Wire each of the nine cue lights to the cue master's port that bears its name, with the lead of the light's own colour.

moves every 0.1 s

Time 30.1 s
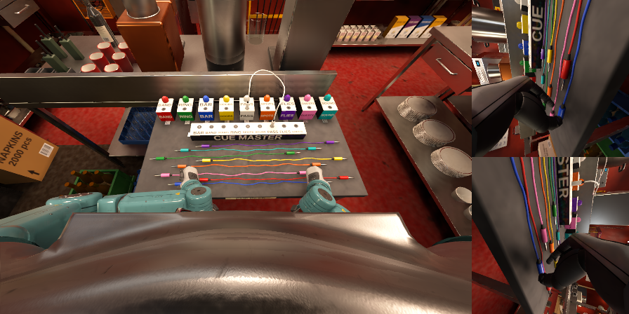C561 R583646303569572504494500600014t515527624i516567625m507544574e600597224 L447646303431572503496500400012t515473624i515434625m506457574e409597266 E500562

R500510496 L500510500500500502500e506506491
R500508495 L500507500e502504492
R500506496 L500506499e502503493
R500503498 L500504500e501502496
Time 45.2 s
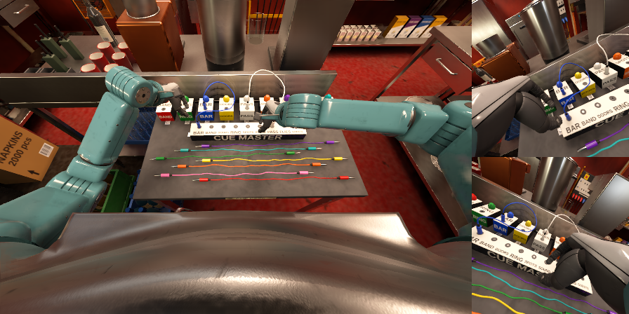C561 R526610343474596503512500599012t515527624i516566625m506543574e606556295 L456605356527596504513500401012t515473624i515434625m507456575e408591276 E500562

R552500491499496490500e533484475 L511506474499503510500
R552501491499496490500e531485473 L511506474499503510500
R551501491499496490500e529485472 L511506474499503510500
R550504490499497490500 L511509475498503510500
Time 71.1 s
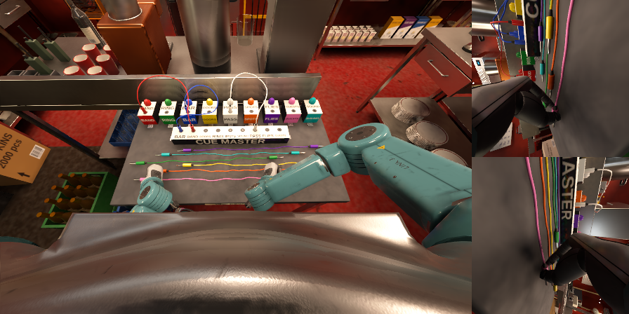C561 R547649309571571506492500600002t515533625i516558627m506544573e575577299 L413649307429571503497500400001t515465625i515439627m507457574e418603215 E500562

Rt501513496m500500497 Lt501489496i502513495m500500497
Rt501514496i502486495m500500497 Lm500500497
R500494499499500501500t501513496m500500497 L500495499500500499500t501489496i502513496m500500497
R499484499499500503500m500500497e506489505 L501484499500500497500m500500497
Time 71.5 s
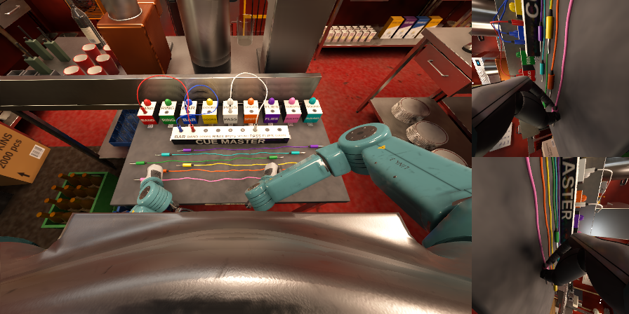C561 R548648309570571505492500600001t515535624i516558626m507544569e576577299 L413648307430571503497500400001t515464624i516441625m507456571e418602215 E500562

R501472504500501506500t501511497i502487496m500500497e513480509 L503472504500499494500t501490497i502510497m500500497
R505464511500503509500t501507498i501491497m500500497e523473509 L507464511499497491500t501494498i501507498m500500497
R511461520499505510500i501492498m500500497 L511461521499496489500i501506498m500500497
R517461529499507511500t501509498i501491497m500501498 L515461529500494488500t501493498i501507498m500500497
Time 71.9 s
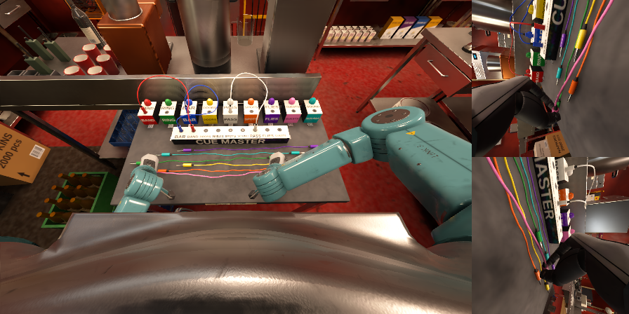C561 R549634314561579502496500600002t515534624i516558626m507544565e586566303 L416635311439579500500500400001t515465624i516441626m507456567e419604221 E500562

R519462533500508512500t501511497i502490497m500501498 L518462533500492488500t501493498i501506498m500500497
R520463533500508512500t501509498i501491497 L520462533501492488500t501494499i501505499m500499499e519510557
R520465532501508512500t501507498i501493498 L522464533501493488500e510502559
R520467531502508513500m500499501 L523467532501493487500e504496559
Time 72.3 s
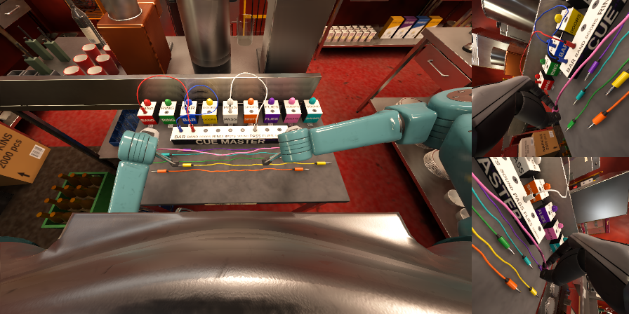C561 R556621326548588496507500600003t515534625i516558626m507545564e602552299 L424621324453588495510500401001t515465624i516440626m507456565e426608244 E500562

R520469530502507513500m500499502 L526469530502493487500t500494498m500500501e509493554
R521472529502507513500 L528471529503493487500e520492547
R521474527502507513500 L532474528503493487500
R520476526503506513500 L534476527503493487500
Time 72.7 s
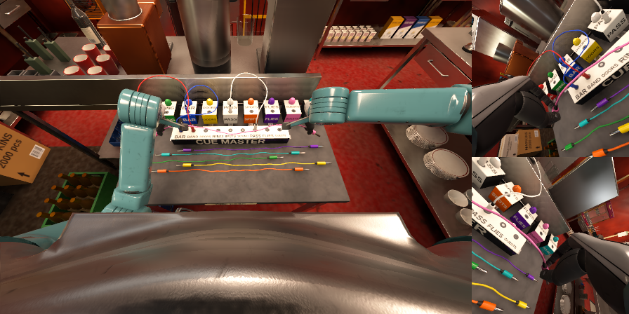C561 R564608338529596495518500598002t515534625i516558626m507544565e614543291 L436608337471596494520500402001t515464624i516440626m507456566e434605265 E500562

R520478526504506514500 L537478525504494486500
R520480525504506514500e517489482 L539480525504495486500i501507498e523486527
R520482523504506514500 L541482524504495486500t501493498i501508497m500500499e510485527
R518484523504505514500 L541484522505495486500t501492498i501509497m500500498e502485525
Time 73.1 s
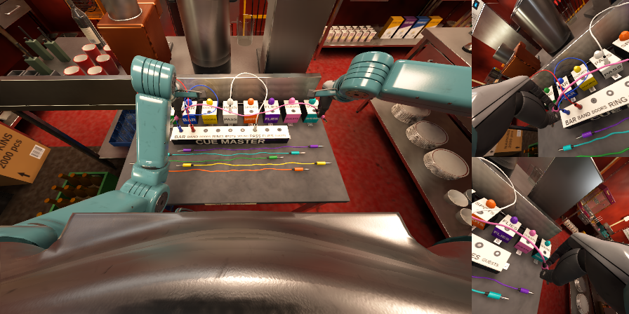C561 R572599350509600498527500596002t515534625i516558626m507544566e621539284 L453599348492600497529500404001t515464624i516440626m507456566e444598278 E500562

R516487522504505514500 L542487519505495486500t501490497i501510497e500486521
R515489521505504513500 L544489518505496487500t501489497i501511497m500500498e501486518
R513493520505504513500 L545492515505497487500t502488496i502512496e501487515
R511495519505504513500 L546495513505498486500t501488496e500489513
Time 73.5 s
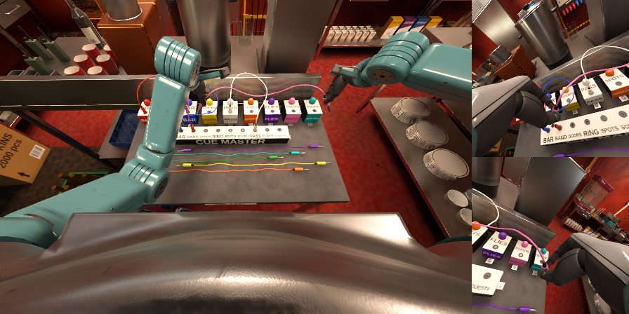C561 R579593360486599505534500594002t515534625i516558626m507544566e625538279 L476593357513599505536500407001t515464624i516441626m507455563e444592287 E500562

R508497519505503512500 L547497511505499487500e500491512
R506499518505502512500 L548499509506499487500e501491511
R504502517505502512500 L549502506506500487500e501491509
R503505516505502512500 L550505504505500487500e502491508
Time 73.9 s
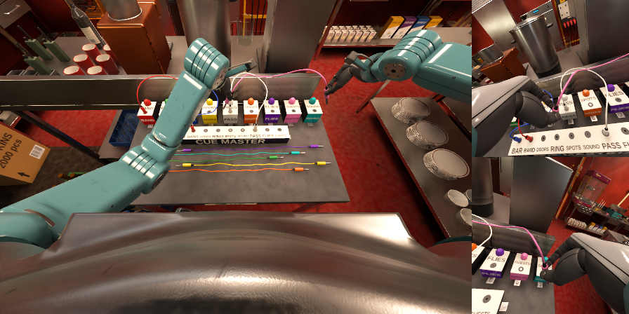C561 R581592369468594513538500593002t515534625i516558626m507544566e626540277 L497592361531594513537500407001t515464624i516441626m507455563e445588292 E500562

R501507516505502512500 L551507503505501487500e507492506
R501507516505501511500 L552507503505501487500e509492506
R500508516505501511500 L550508502505501488500e508490508
R499511515505501511500 L548511501505501488500e508489509
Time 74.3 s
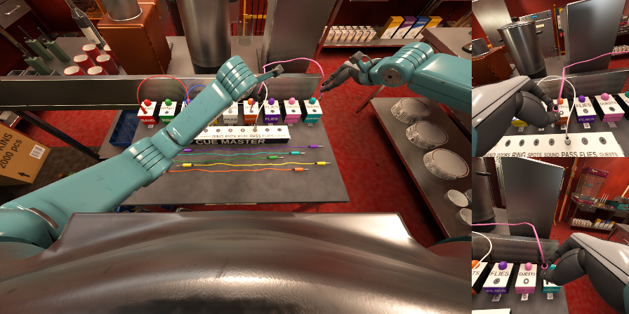C561 R581595376453586520539500592002t515534625i516558626m507544566e625543278 L520595363547586519537500407001t515464624i516441626m507455563e448584295 E500562

R497514513505501510500 L543516500504501489500e507491507
R496519511505501509500 L537521499504501490500e507495504
R494524509504501508500 L530529497504501491500e505498501
R492529508503501507500 L523536495503501492500e502498501
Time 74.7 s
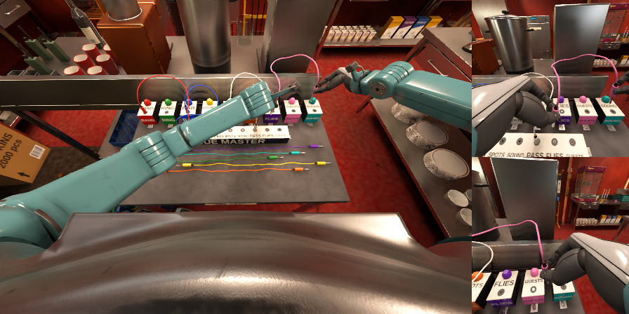C561 R579601381443578526540499591002t515534625i516558626m507544566e622548281 L535602363558578523536500407001t515464624i516441626m507455563e451581297 E500562

R492531506502500506500 L516538494502501493500e501499501
R492531504502500505500 L511537495502500495500e502500500
R493526503502500503500 L507532495501500496500e503499500
R495520502501500502500 L505523496t501490497i501510497e503498501
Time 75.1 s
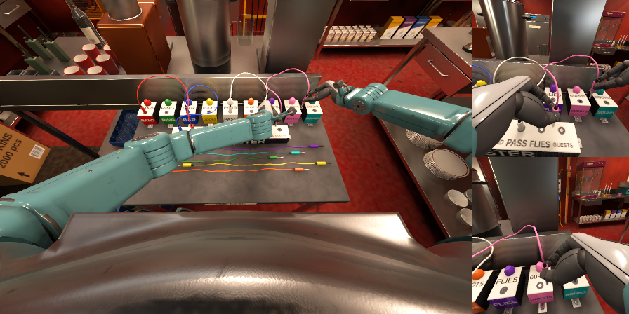C561 R575615383436572528541500591002t515534625i516558626m507544566e618556283 L542620361565571525536500407001t515464624i516441626m507455563e452580297 E500562

R498511501 L502513498501500499500t501491497i501509497e502498501
R499505500 L501505500t501495498i501505498
L500501500500500500500m500500501
Lm500500502
